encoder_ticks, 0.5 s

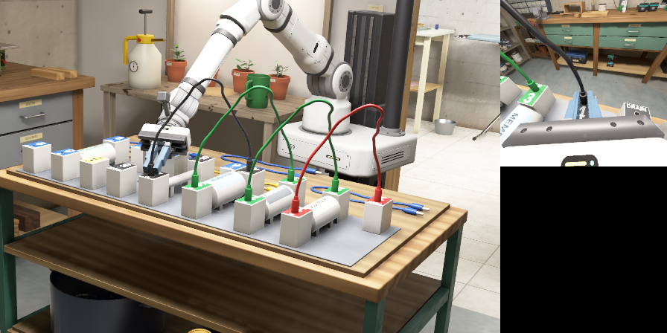R joints 1 49 89 -60 -32 -140, 837 84 960, 78 44 -46, 49 -87 0, 13. Torso joints 511. Base. Camera 1876 1263 1424, -73 -63 -28, -66 75 6
2062,2611,3056,1370,1688,458,13,511,0,0,2048

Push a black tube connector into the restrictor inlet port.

2063,2611,3057,1375,1683,453,27,512,0,0,2048
